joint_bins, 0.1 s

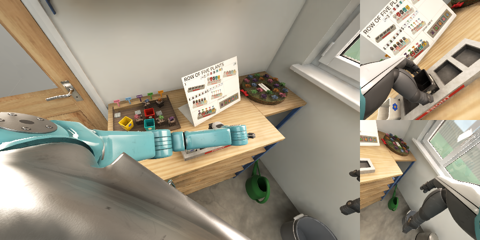R joints 25 50 -16 144 35 -113 61, 370 -291 293, 0 0 -100, 95 -31 0, 96, tips 15 -12 123, 21 106 124, 4 106 125. L joints 38 -1 -56 70 -9 -98 99, 492 66 66, 3 -2 -100, -64 -77 -1, 67, tips 15 -5 125, 21 -88 126, 4 -88 125. Torso joints 465. Base. Head 32 52. Camera 90 40 655, 53 33 -78, 53 -85 0

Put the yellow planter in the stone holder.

128 128 128 128 128 128 128 255 128 128 128 128 128 128 128 128 128 128 128 128 129 128 127 128 190 128 128 128 128 128 128 128 128 128 128 128 128 128 128 128
